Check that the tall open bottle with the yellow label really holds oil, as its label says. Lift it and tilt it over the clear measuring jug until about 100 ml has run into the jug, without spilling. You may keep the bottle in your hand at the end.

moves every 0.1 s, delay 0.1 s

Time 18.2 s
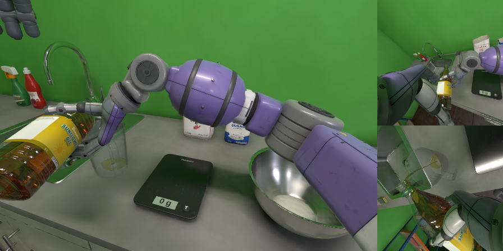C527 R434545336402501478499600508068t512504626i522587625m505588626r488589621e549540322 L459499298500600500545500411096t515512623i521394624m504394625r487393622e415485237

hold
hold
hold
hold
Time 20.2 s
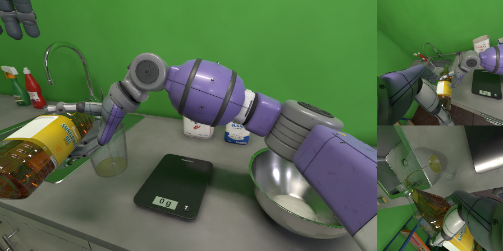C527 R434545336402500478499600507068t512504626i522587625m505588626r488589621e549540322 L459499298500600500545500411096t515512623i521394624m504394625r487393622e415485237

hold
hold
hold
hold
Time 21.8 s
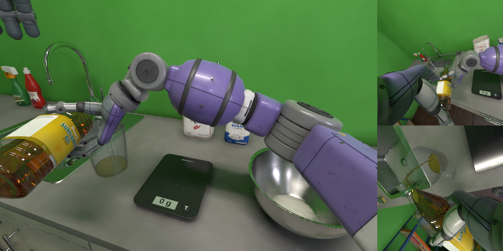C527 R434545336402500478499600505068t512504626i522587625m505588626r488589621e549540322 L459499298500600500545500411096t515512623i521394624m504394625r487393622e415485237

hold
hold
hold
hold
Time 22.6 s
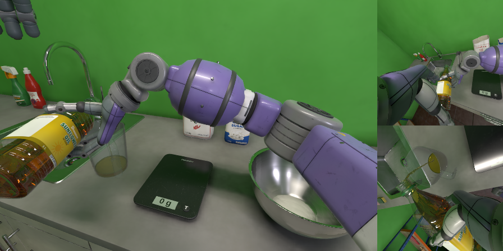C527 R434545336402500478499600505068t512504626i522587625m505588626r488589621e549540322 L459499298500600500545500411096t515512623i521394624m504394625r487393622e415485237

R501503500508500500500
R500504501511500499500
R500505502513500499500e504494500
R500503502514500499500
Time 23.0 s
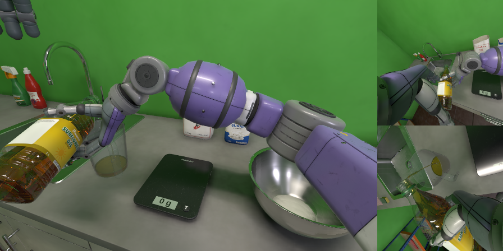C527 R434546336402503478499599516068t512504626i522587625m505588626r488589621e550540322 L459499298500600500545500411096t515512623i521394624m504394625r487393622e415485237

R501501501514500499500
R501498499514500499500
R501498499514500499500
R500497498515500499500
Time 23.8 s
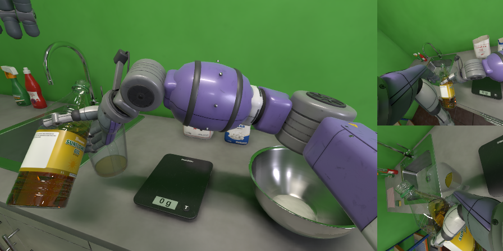C527 R434547336403515482502581558068t511504626i521587625m505588626r488589621e552536322 L459499298500600500545500411096t515512623i521394624m504394625r487393622e415485237

R500497495515500499500e501495500
R500498495516500499500e502497500
R500498495516500499500e500498500
R500498495516500499500e497503500
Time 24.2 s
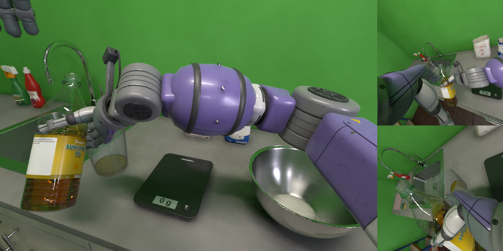C527 R434547335403521487504565576068t510505626i521587625m504588626r488589621e553534321 L459499298500600500545500411096t515512623i521394624m504394625r487393622e415484237

R500499495515500499500e498512501
R500499495516500499500e497516501
R500499495516500499500e495517500
R500496496516500499500e494516499
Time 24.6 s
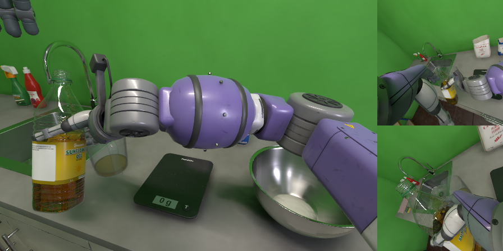C528 R432550332404525492504545589068t511504626i521587625m504588626r488589621e550540321 L458502297500600500545500411096t515512623i521394624m504394625r487393622e413487237

R500499495515500499500e495517499
R500500495516500499500e495519499
R500499497516500499500e497516499
R500498498515500499500
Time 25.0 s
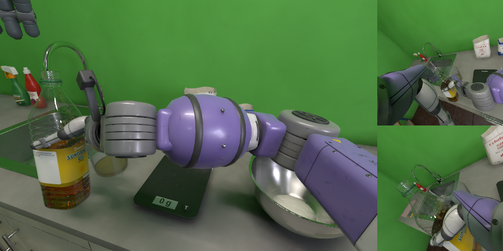C527 R434547332404528499505522597068t511504626i521587625m504588626r488589621e549545321 L459499298500600500545500411096t515512623i521394624m504394625r487393622e415485237

R500498498513500499500
R501498498510500499500
R501499498506500499500
R501499499503500500500
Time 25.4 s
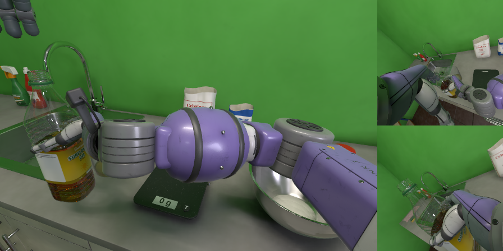C527 R434547331404529504505503600068t512504626i521587625m504587626r487588622e549548321 L459499298500600500545500411096t515512623i521394624m504394625r487393622e415485237

R500499500
R500499500501500500500
hold
hold
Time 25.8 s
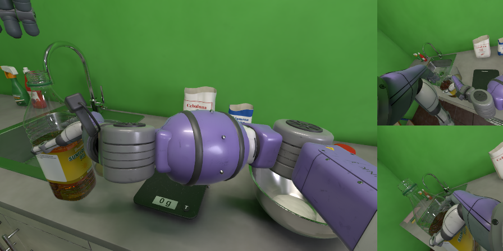C527 R434547331404529505506500600068t513504626i521587625m504587626r487588622e549549321 L459499298500600500545500411096t515512623i521394624m504394625r487393622e415485237

hold
hold
hold
hold
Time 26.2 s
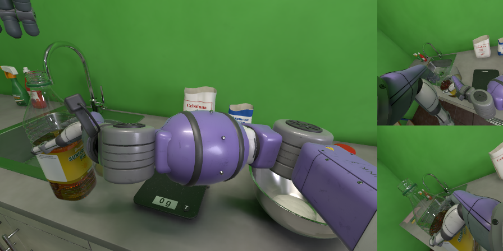C527 R434547331405529505506500600068t513504626i521587625m504587626r487588622e549549321 L459499298500600500545500411096t515512623i521394624m504394625r487393622e415485237

hold
hold
hold
hold
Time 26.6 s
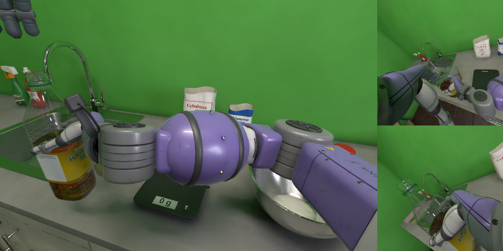C527 R434547331405529505506500600068t513504626i521587625m504587626r487588622e549549321 L459499298500600500545500411096t515512623i521394624m504394625r487393622e415485237

hold
hold
hold
hold
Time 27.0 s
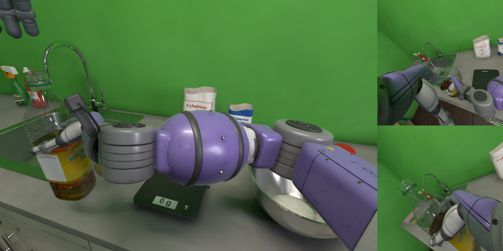C527 R434547331405529505506500600068t513504626i521587625m504587626r487588622e549549321 L459499298500600500545500411096t515512623i521394624m504394625r487393622e415485237

hold
hold
hold
hold
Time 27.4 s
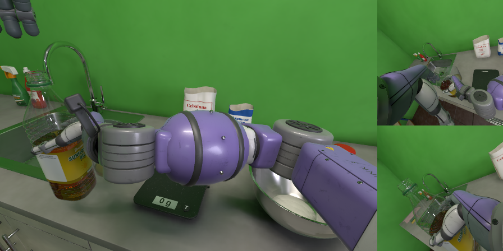C527 R434547331405529505506500600068t513504626i521587625m504587626r487588622e549549321 L459499298500600500545500411096t515512623i521394624m504394625r487393622e415485237

done
